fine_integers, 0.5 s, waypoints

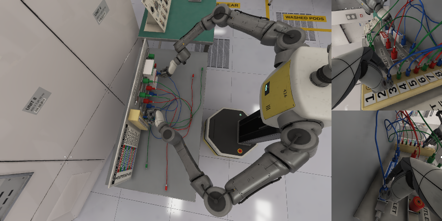R 763 -260 829, 87 1 -50, -1 100 0, 12, tips 15 31 135, 16 71 135, 7 48 75, -10 43 70. L 761 161 1004, 87 0 -50, 0 100 0, 9, tips 16 -32 134, 17 -69 135, 7 -46 77, -11 -45 67. Base. Camera 546 369 1877, 12 -29 -95, -98 -16 -7
76288,-26043,82929,-70,20946,39,1199,1529,3097,13462,1624,7053,13548,721,4780,7494,-1050,4321,7012,76052,16103,100370,-51,20937,-2,941,1556,-3211,13374,1676,-6915,13506,683,-4628,7651,-1084,-4506,6665,0,0,0

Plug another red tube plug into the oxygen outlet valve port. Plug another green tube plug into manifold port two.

71175,-26042,85297,1517,21022,-635,1167,1529,3081,13410,1608,7001,13541,673,4747,7889,-1050,4322,7145,71944,19078,102806,-1650,21090,667,1042,1584,-3159,13378,1652,-6880,13499,694,-4736,8013,-1083,-4424,7024,3,4,2
